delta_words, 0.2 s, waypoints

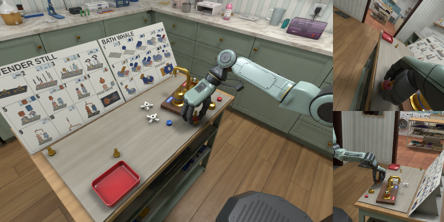R 140 523 570, 0 100 0, -90 0 -44, 28, tips 19 31 149, 31 78 150, 7 79 149, -13 52 67. Base. Camera 561, 2 65 76, 100 -4 0

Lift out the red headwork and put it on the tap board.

R down 2 open 1t500500500i500501500m500501500r500500500 B500500500
